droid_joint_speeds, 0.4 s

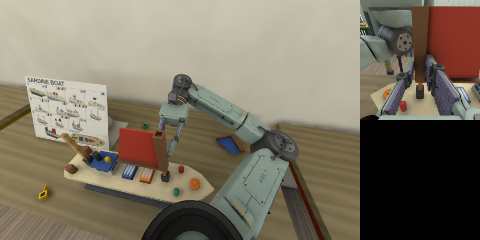R joints 42 84 -76 114 -8 112 -79, 421 99 1028, -97 -1 -23, -2 100 0, 21. Torso joints 597. Base. Head 12 44. Camera 236 17 1331, 70 15 -70, 21 -98 0

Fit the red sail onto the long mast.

[0.02, -0.15, -0.12, 0.03, -0.20, 0.02, -0.06, 1.00, 0.000, 0.000, 0.000, 0.000, 0.00, 0.00]
